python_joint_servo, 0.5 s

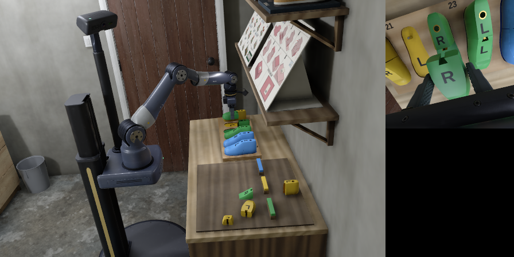R joints -32 56 48 0 76 31, 576 317 127, 0 0 -100, 0 -100 0, 58. Torso joints 498. Base. Camera 438 -1531 1005, -5 89 -45, 99 0 -10
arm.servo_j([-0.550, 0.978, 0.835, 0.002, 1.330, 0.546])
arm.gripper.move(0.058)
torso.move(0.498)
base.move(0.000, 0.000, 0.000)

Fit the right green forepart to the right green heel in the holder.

arm.servo_j([-0.553, 1.002, 0.871, -0.005, 1.265, 0.552])
arm.gripper.move(0.048)
